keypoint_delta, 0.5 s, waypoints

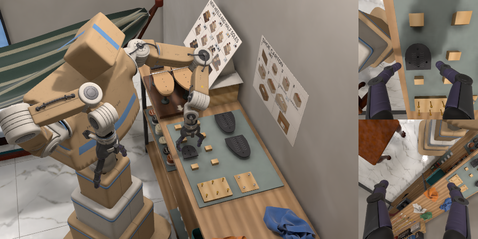R -206 1119 869, 0 100 0, 51 0 86, 126, tips 0 -74 146, 0 74 147. L 69 1551 1336, 0 100 0, 95 0 30, 76, tips 0 47 146, 0 -46 146. Base. Camera 1619, 1 72 70, 100 -1 0

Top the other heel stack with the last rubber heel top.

R500500500t500500500i500500500 L501533500503501498494500497t500500500i500500500 B500500500
